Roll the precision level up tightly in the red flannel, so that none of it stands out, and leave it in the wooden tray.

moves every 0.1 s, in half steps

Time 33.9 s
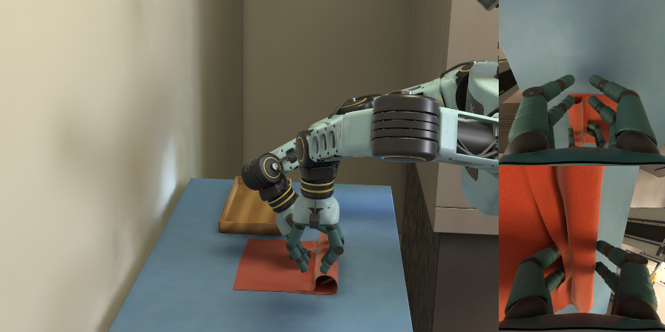C519 R540682651557582493581442490037t519474631i519527631m481528631r481475631e565623705 L532663600500600500401500513020t518518631i519482631m481482631r481518631e557581534

R475468506508500550500t500496500i500502499
R495456503509500567500t500499500r500498500
R517458501511500581500t500501500
R531470497511500581500
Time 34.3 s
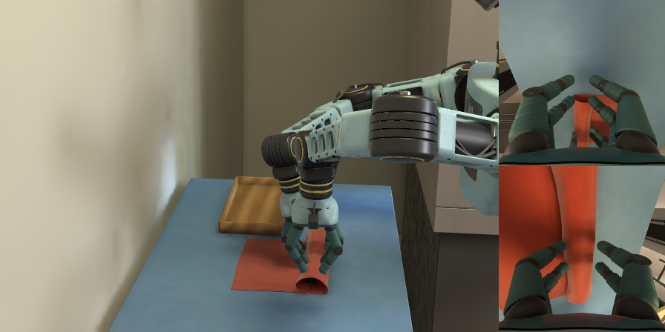C519 R536677652525597498596475488042t519471631i519529631m481529631r481471631e567617716 L532664600500600500401500513020t518518631i519482631m481482631r481518631e557581534

R530482495506500558500i500499501
hold
Rr500501500
hold
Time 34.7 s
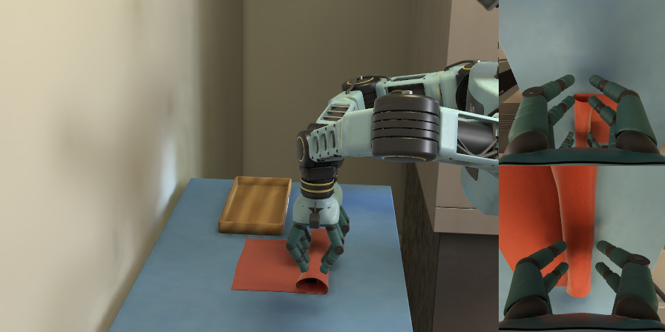C519 R539675651500600500599500487041t519471631i519529631m481529631r481471631e569615722 L532663600500600500401500513020t518518631i519482631m481482631r481518631e557581534

R503500501500500500500
hold
hold
R498516501t500491500i500509500m500508501r500491500 L503498501
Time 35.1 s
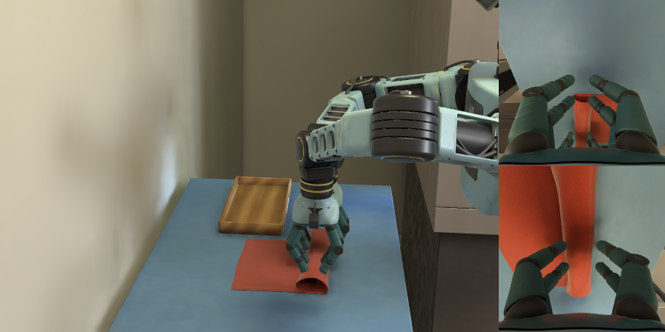C519 R540675651500600500599500487041t519471631i519528632m481529631r481471631e569615722 L532663600500600500401500513020t518518631i519482631m481482631r481518631e557581534

R494532502
R494544502
R497544499m500504500
R500532500
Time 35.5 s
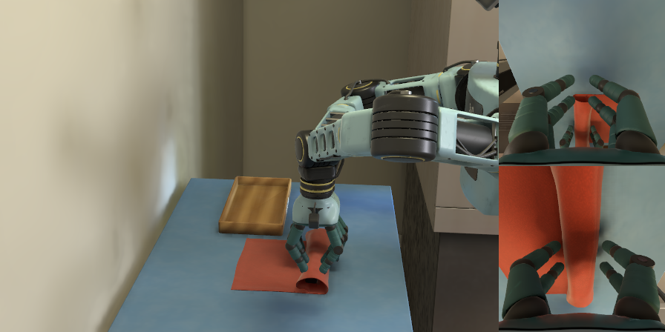C519 R538681651500600500599500487058t519463631i519537632m481537632r481463631e569617721 L532663600500600500401500513020t518518631i519482631m481482631r481518631e557581534

hold
hold
hold
hold
Rt500512500i500488500m500488500r500512500
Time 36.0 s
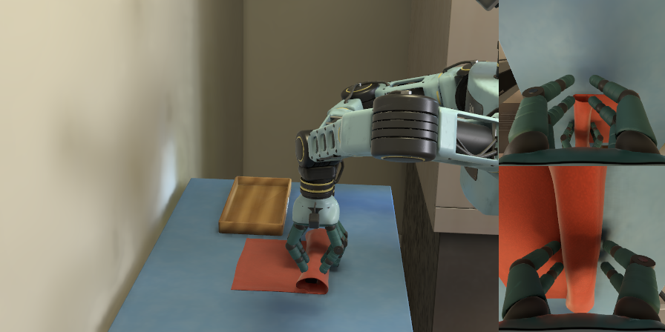C519 R538684651500600500599500487058t519463631i519537632m481538631r481463631e569618721 L532663600500600500401500513020t518518631i519482631m481482631r481518631e557581534

hold
Rt500512500i500488500m500488500r500512500
Rt500513500i500487500m500487500r500513500
Rt500512500i500488500m500487500r500513500
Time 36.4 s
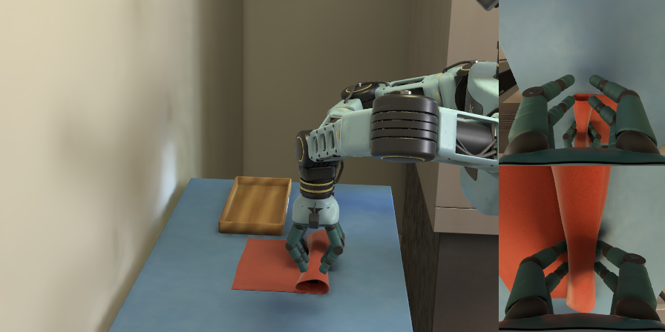C519 R538684651500600500599500487031t519477632i519524632m481523632r481476632e569618721 L532663600500600500401500513020t518518631i519482631m481482631r481518631e557581534

Rt500509497i500486496m500486496r500514496
Rt500519493i500471488m500473489r500527489
Rt500526488i500461480m500463481r500537481
R506498501499500487500r500537482
